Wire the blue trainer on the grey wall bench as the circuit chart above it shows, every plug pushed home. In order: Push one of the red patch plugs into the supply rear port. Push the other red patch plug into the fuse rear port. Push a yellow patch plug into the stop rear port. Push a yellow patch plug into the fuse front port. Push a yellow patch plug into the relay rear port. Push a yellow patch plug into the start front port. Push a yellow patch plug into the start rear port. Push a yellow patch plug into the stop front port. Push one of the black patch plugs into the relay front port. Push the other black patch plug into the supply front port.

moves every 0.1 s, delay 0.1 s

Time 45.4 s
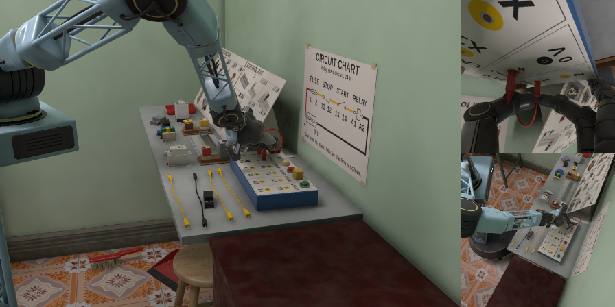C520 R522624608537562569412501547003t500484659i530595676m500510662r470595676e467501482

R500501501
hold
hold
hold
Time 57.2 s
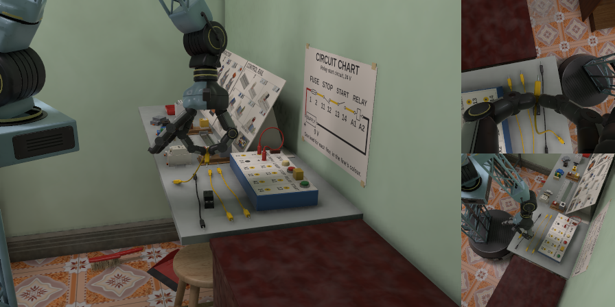C520 R488602531500598479400500503004t500484658i530626655m500511660r470625657e423443519

R532509532529513496500
R530511531529514494500
R529512531529514493500
R527513530527513492500e515532439
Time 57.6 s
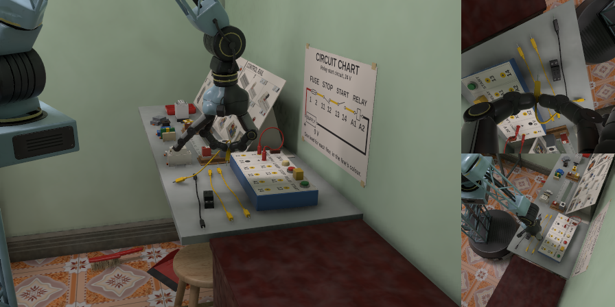C520 R499606544504599513402501521004t500484658i530626655m500511660r470625657e428449505

R523512525524512491500e513534442
R518511523521510491500
R516511521519509491500
R517511519518509491500
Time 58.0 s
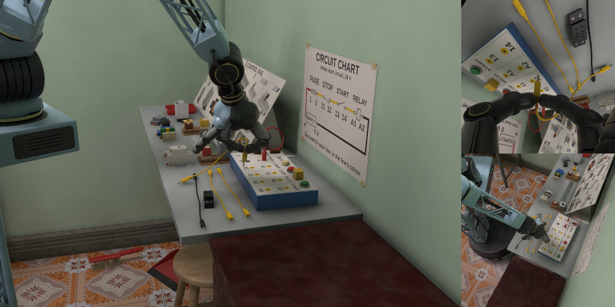C520 R511611557521587545409502540004t500484658i530626655m500511660r470625657e435466477

R518511518516509492500
R518511518514508492500
R523509515511506493500
R527508511508504495500
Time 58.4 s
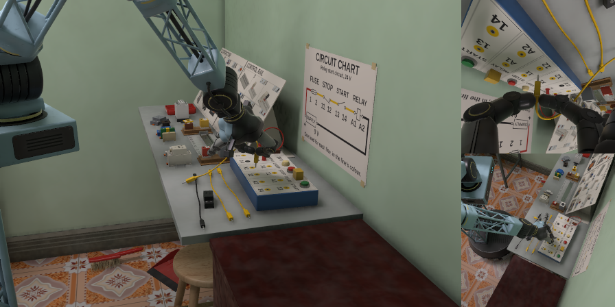C520 R519615565537573558414502552004t500484658i530626655m500511660r470625657e441485461

R526507507505502497500
R521507505503501498500
R513505503502501498500
R505504502
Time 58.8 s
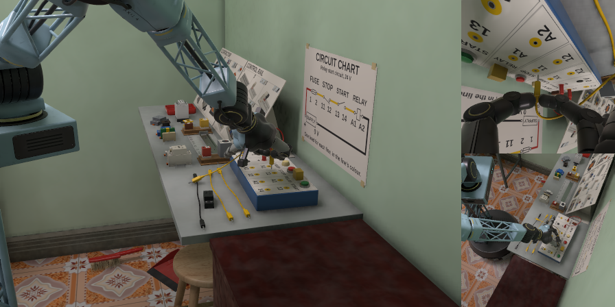C520 R529618568541568561416502554004t500484658i530626655m500511660r470625657e446495458

hold
hold
R500500500
hold
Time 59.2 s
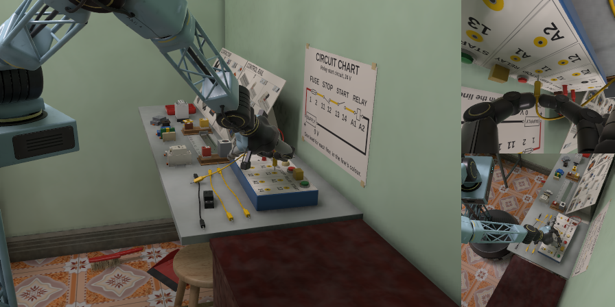C520 R530619568542567562416502554004t500484658i530626655m500511660r470625657e446496458

hold
R500502500
R500503501
R500504501
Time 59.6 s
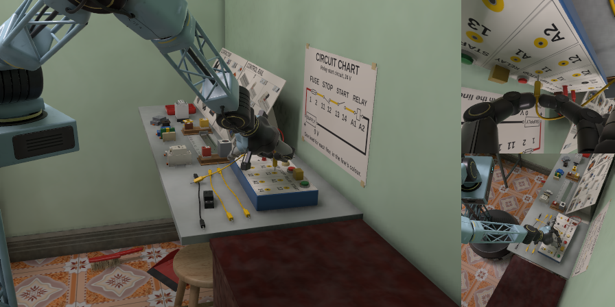C520 R530620568542567562416502554004t500484658i530626655m500511660r470625657e447497458

R499504500
R499504500
R500504500
R500504500
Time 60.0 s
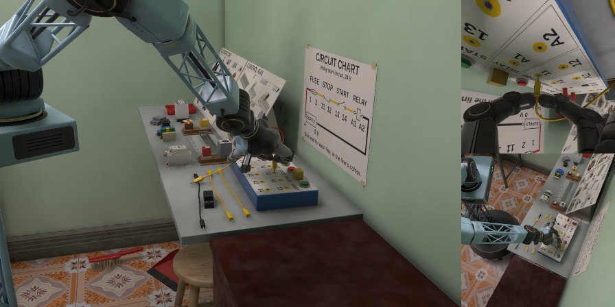C520 R530621568542567562416502554004t500484658i530626655m500511660r470625657e448498458

R500505500
R500506500
R500507500
R500507500e504502503
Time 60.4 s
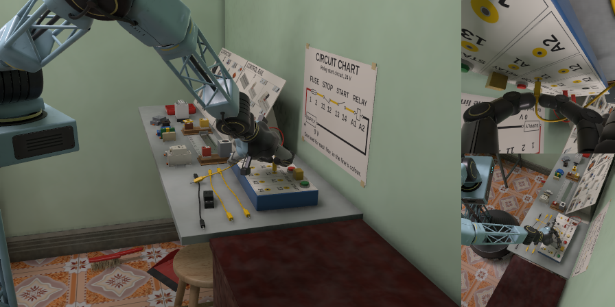C520 R530623568542567562416502554004t500484658i530626655m500511660r470625657e448499457

R500507500r500504496
R500508501
R500510501
R500510501
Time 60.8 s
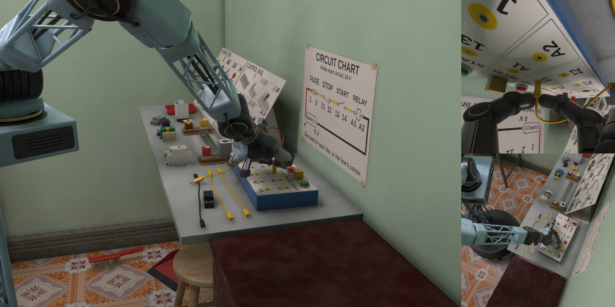C520 R530625568542567562416503554004t500484657i530626655m500511660r470626655e449500458

R500509500r500502498
hold
hold
hold
R500504500t500499501i500499502m500503500r500498501
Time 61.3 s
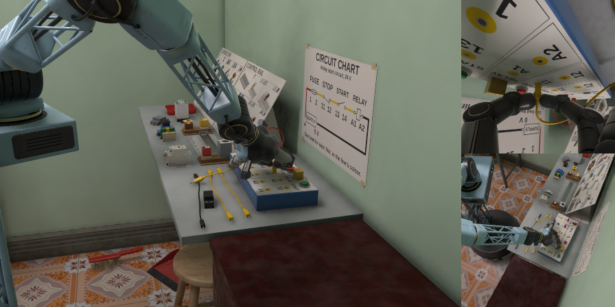C520 R530625568542567561416503554004t500484657i530626655m500512660r470627655e450500458

R500501499500500500500t500494502m500508500
R499500499t500491502m500511500r500499500
R499498499t500491501m500510500r500502498
R497493496t500496500m500504500r500503497
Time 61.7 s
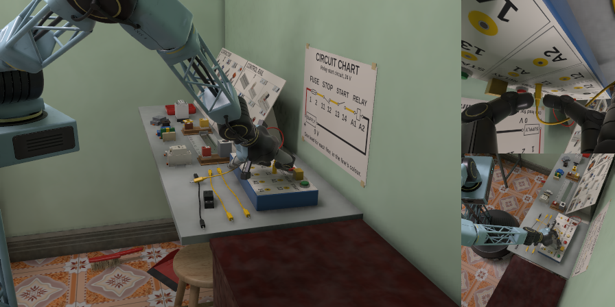C520 R530625567542567561416503554020t500478658i530625656m500521660r470620661e449500458

R495488493m500499500r500503497
R492483490499501500500m500498500
R489482490498501502500r500503497
R486486494496503505500r500503497
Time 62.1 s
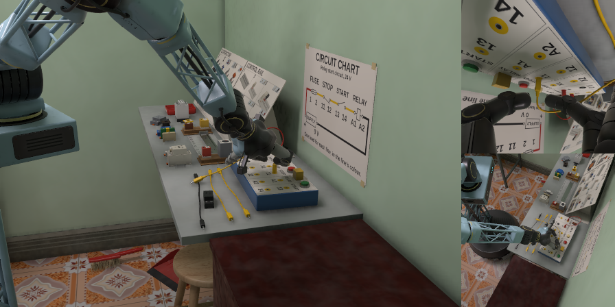C520 R527619564542568560417503555021t500477658i530625657m500521660r470619662e443493457

R484492498494505508500r500503497
R483495502493505509500r500503497
R483497504492506511500r500503497
R482499505491507513500r500504496
